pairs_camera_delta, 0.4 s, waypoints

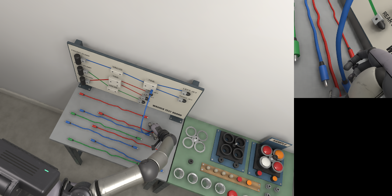R 26 201 1498, -25 36 90, -39 -89 25, 24, tips 14 14 91, 13 65 92, 6 36 62, -8 34 55. Base. Camera 1443, 11 -43 -89

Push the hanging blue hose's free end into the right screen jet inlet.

position x=+7 y=-5 z=-8 grip=-2 thumb thumb_x=+0 thumb_y=+3 thumb_z=+0 index index_x=+0 index_y=-5 index_z=+0 middle middle_x=+0 middle_y=+0 middle_z=+0 ring ring_x=+0 ring_y=+0 ring_z=+0 | base forward=+0 left=+0 turn_left=+0.0
